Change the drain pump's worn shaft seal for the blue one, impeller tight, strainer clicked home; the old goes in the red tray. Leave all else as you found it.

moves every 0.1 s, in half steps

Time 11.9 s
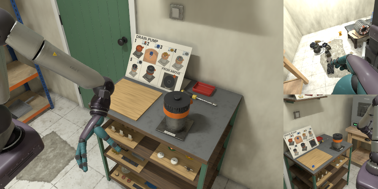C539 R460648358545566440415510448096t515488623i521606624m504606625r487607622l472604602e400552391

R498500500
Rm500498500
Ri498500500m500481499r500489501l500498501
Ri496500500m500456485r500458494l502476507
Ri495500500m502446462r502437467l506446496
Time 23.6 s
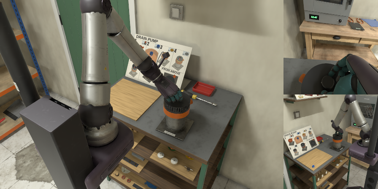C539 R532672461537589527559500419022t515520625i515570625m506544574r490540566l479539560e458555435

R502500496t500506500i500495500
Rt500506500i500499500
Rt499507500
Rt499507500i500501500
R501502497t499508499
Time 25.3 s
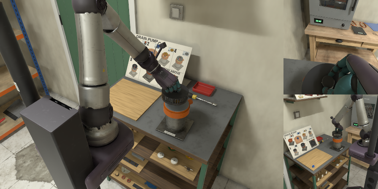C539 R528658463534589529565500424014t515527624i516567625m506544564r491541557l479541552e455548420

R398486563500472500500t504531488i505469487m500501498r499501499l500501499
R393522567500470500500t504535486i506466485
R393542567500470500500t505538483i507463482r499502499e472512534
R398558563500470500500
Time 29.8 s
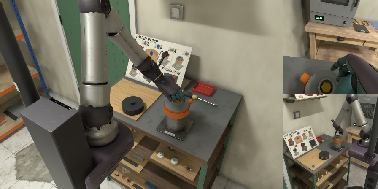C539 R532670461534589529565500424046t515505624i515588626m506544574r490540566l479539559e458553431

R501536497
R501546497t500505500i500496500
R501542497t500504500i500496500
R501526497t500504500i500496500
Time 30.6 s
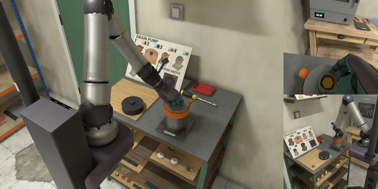C539 R532678461534589529565500424031t515515624i515577626m506544574r490540566l479539559e459558439

Rt500504500i500494500
Rt500504500i500494500
Rt499500500i500498500
Rt500506499i500494498m500500499r500500499
Rt501512498i501488497m500500497r500500497l500500498
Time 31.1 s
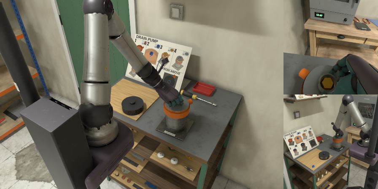C539 R532678461534589529565500424027t515517624i515573626m506544574r490540566l479539559e459558439

Rt502515498i502485497
R501496497t501514498m500500497r500500497l501500497
R501478497t501515497m500500497r500500497
R502456499m500500497l501501498
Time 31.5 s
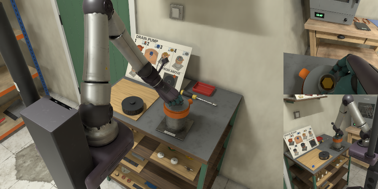C539 R532677461534589529565500424025t515518624i515572625m506544570r490540562l479540556e459557439

R509436504500506500500m500500497r500500497l500500498
R521428511500512500500
R552434519500516500500m500500497r500501497l500500498
R583448524500520500500
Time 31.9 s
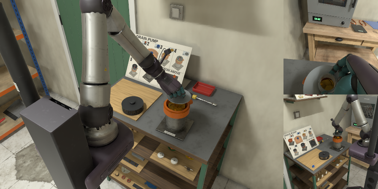C539 R535668462536589528561500421025t515518624i515572625m506544567r490540559l479540554e459553431

R609470524500522500500m500500497r500501498l500501498e543526539
R620494522500522500500
R621518521502522499500
R617536517502522499500t501514498i501485497m500501499r500501499l500501499
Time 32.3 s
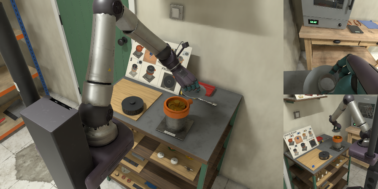C539 R555664467539589522549500413025t515518624i515572625m506544563r490541557l478541552e469559439

R609556517502522499500
R601570515502522499500
R588586513500522500500r499501499
R577596514500522500500
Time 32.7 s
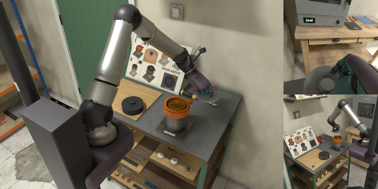C539 R572673470541589518539500408025t515518624i514572625m506545563r490542556l478542551e483573450

R561606514500522500500
R550612516501522497500e574612539
R536620516501524497500e574614527
R525622517502522499500e571616519
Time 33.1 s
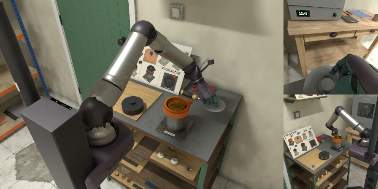C539 R583694473544589511524499403025t515518624i514572625m506545563r489543556l478542551e496591457

R514616515502522499500
R506604513502518499500
R501582509500514500500e537584503
R499558503e528558496
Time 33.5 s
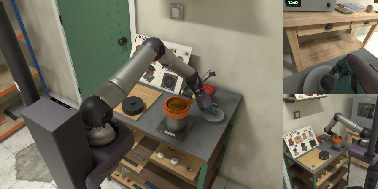C539 R585713475545589505513500401025t515518624i514572625m506545563r489543556l478542551e504609459

R500532500
hold
hold
hold
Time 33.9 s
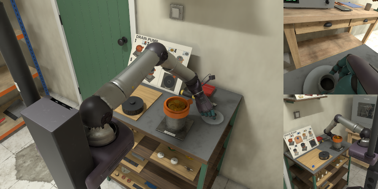C539 R585717475545589505512500401026t515518624i515572625m506545563r489543556l478542551e506613459

hold
Rt500511498i502489498
R499498498t500504500i501496500
Rt500499500i500501500
R499492498t500497500i500503500
R499472498t500495500i500505500
R499444498500500504500t500490500i500512500m500499505r500500503l501498504
R493410497499500510500t500494500i500509500m500499506r500499504l500499503
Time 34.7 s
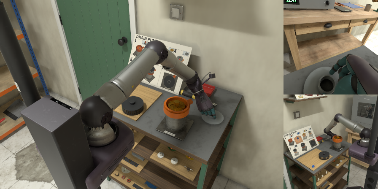C539 R585713476544589505512500401035t515512625i515579626m506544564r490543556l478541552e506609458

R487388494499500517500m500500506r500498507l501498506
R472374489498502520500m500500506r500500504l500500503
R458374486498502523500t500501500m500500505r500501503l500500503e481404462
R439380481498502523500r500500502l500500502e470404462
